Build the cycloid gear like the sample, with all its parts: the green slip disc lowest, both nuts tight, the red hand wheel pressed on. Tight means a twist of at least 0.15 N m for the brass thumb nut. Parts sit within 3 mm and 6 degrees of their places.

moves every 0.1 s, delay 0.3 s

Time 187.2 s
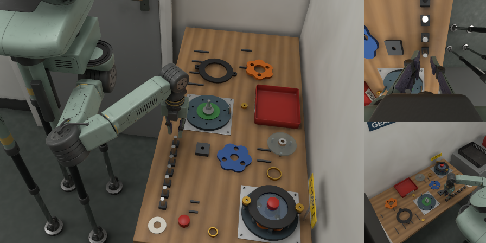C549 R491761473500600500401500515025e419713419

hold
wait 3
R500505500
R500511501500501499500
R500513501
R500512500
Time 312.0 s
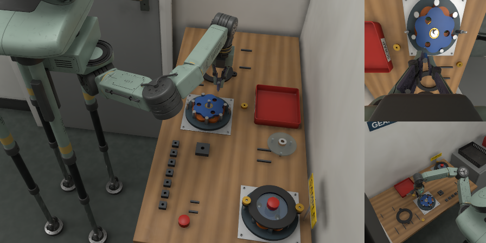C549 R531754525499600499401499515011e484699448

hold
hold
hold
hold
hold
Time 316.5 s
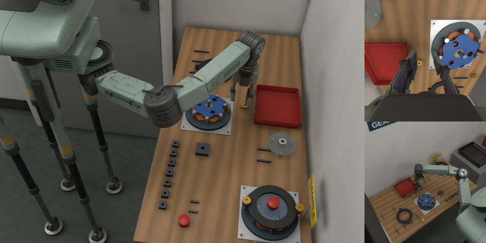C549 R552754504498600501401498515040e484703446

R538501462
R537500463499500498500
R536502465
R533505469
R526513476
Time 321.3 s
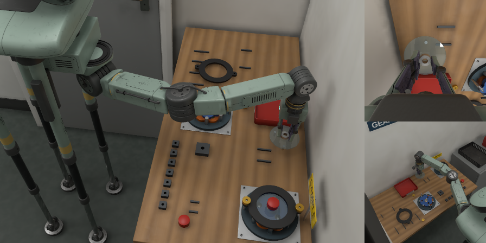C549 R587760470500600500401500515026e498711460

R460489525500490500500
R457497527500489501500
R457500528501489501500
R457501529501489502500
R457500528501489502500
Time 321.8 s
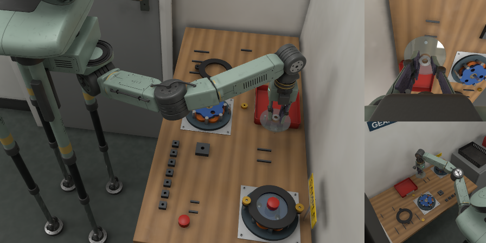C549 R574746478501600499400501503026e489703452

R457500528501489501500
R456500528500489501500
R456500528500489501500
R457500528501489501500
R458501528501489502500
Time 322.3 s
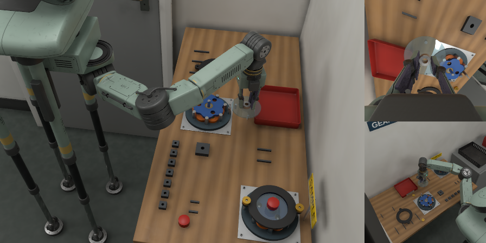C549 R551746493501600500402501482026e478701442

R461503526501490502500
R469507521501491501500
R480516513501494501500
R491522506
R497521503
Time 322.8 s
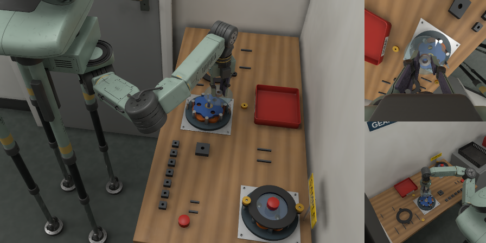C549 R528746508500600499407500463026e472700438

R499515501
R499507500
R500502500
hold
hold
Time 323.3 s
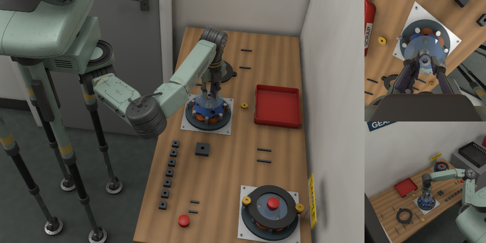C549 R522755511499600500409499458026e473704436

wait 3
R500501500
R500503499
R500504499
R500505500
R500505500
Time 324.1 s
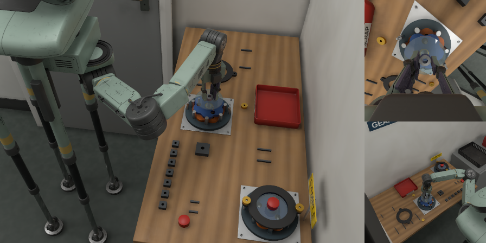C549 R522756511499600500409500458026e473704436

R500506500
R500506500
R500507500
R500507500
R500507500
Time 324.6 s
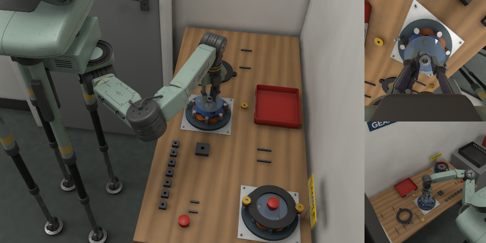C549 R522760511499600500409500458026e473706436

R500506500
R500505500
R500505500
R500505500
R500504500
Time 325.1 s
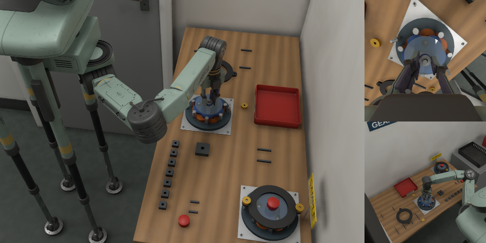C549 R522763511499600500409500458026e473708435

R500502500
R500501500
hold
hold
R500500500500500500514
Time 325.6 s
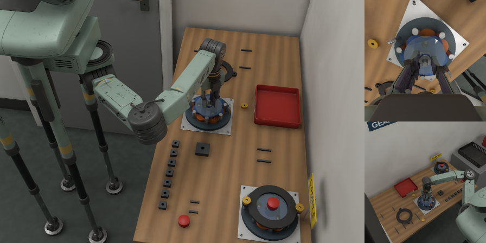C549 R522765511499600500409500458026e473709435

R500500500500500500508
hold
hold
hold
hold
R500492500
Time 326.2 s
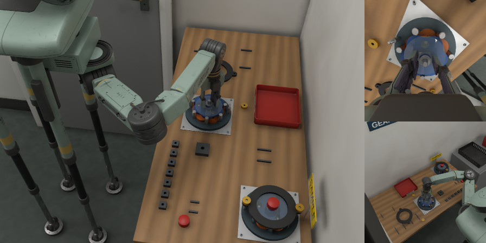C549 R522766511500600500409500458034e473709435

R500482501
R503472506
R506468515500500500509
R510479530499499500500
R515492542499498500500
R518499548500498500500
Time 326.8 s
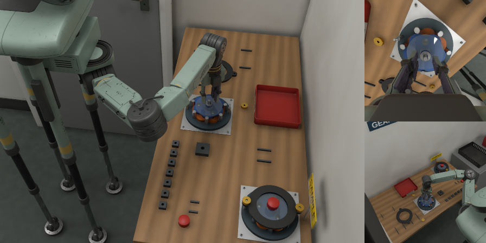C549 R522758512500600500409500458034e474705437

R518500549
R517501549501498499500
R518501549
R518500548500498499500
R518500548
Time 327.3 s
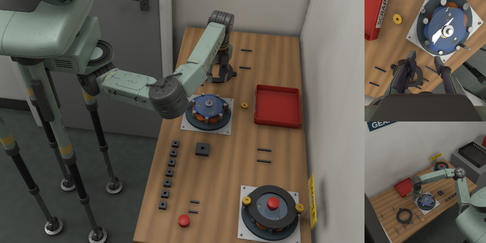C549 R531752537499600500410499456043e493700458

R518500548500498499500
R517501546501498499500
R516503544501498499500
R514507539
R511516529
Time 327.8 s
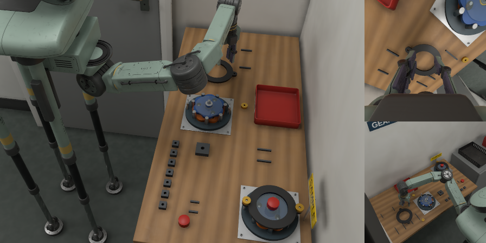C549 R539752561499600499412499453043e503699479

R507524516501499499500
R504528507
R502527502
R500521500
R500515499
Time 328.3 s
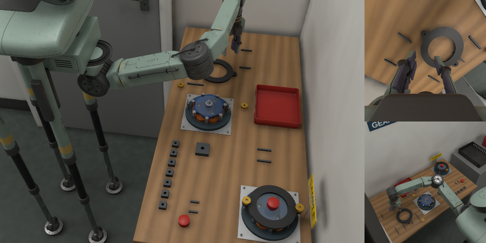C549 R545759579500600500413500451043e509704497

R500508500
R500503500
hold
hold
hold
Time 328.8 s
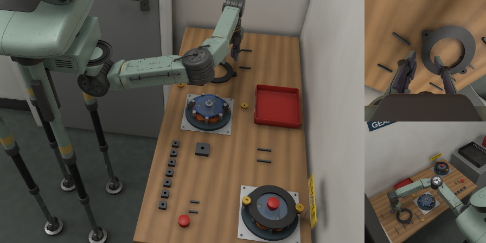C549 R546769579500600500413500451043e510709496

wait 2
R500506500500500502500
R500513500500500504500
R500516500500500505500
R499514499501500504500
R499511499
R500509500
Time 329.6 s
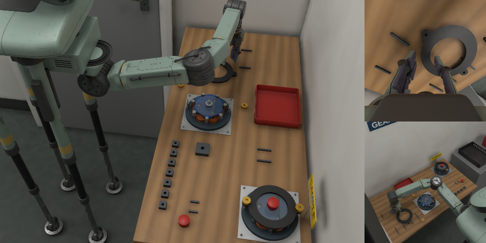C549 R546772579497600500413498451043e511711497

R500506501
R500503500
hold
hold
R500500500500500500472
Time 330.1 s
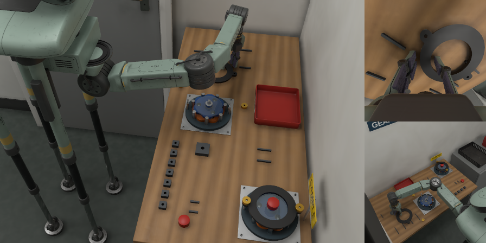C549 R546777579494600501413495451043e512714497

hold
hold
hold
hold
hold
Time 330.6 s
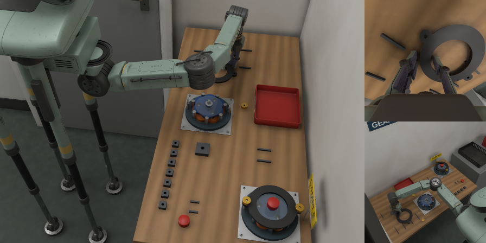C549 R546778579494600501413495451035e512714497

hold
hold
R500498500
R500491500499500498500
R500484500499500496500
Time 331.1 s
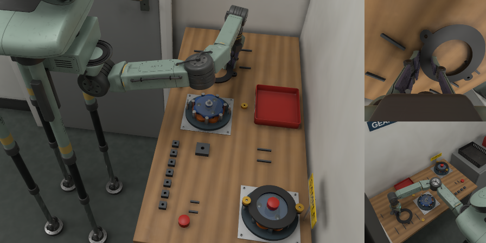C549 R546778579494600501413495451026e512714497

R500482500499500496500
R500485500499500497500
R500491500
hold
hold
